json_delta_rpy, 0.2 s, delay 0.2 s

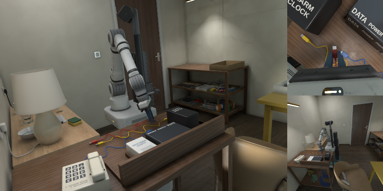R 83 495 58, -20 17 -97, 67 74 -1, 14. Base. Camera 594 1357 479, -47 -84 -27, -85 51 -11

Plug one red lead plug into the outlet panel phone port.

{"arm": {"position": {"x": 28.4, "y": 17.1, "z": -5.6}, "rotation": {"roll": -0.1, "pitch": -0.4, "yaw": -13.4}, "grip": 0.00}}
